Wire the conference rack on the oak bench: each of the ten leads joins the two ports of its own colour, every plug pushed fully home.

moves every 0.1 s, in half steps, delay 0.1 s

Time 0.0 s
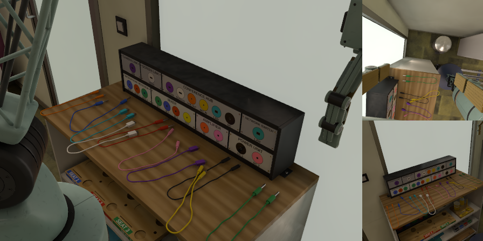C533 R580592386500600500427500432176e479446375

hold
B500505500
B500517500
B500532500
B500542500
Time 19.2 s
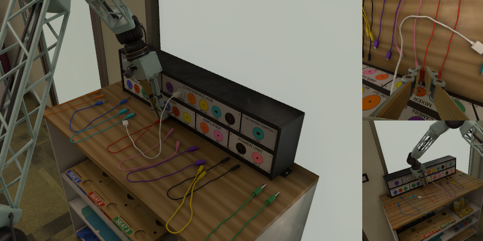C533 R478682537532593483436534569013e427531462

hold
hold
R502500502
R505500506
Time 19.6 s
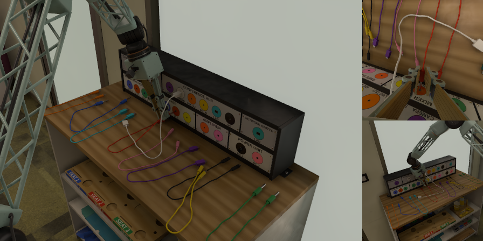C533 R479682538532593484436534569013e428531462

R505500506
R507500507
R513500513502500498500
R520502518
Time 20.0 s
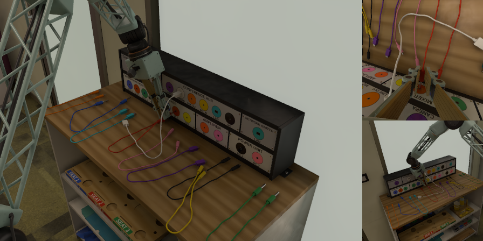C533 R480682539532593483436534568013e428532463

R524500522502498498500
R524500524504498498500
R526500526504498496500
R529500529505496493500
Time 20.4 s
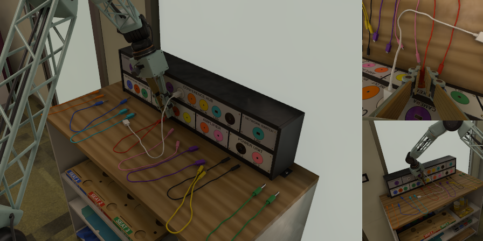C533 R483682542532593483436534569013e431534465

R524500526
hold
R507500507504498498500
R496500498502498500500
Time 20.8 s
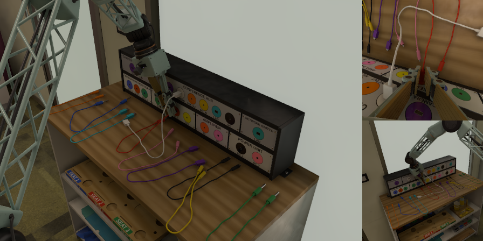C533 R485682544532593483436535568013e431536466

R496500496
R498500496500500500500
hold
hold
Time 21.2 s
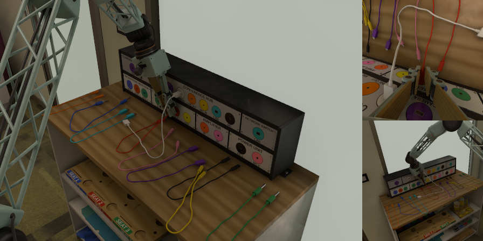C533 R485682544532593484435534568013e431535465

R498500498500502500511
hold
hold
hold
R494490499
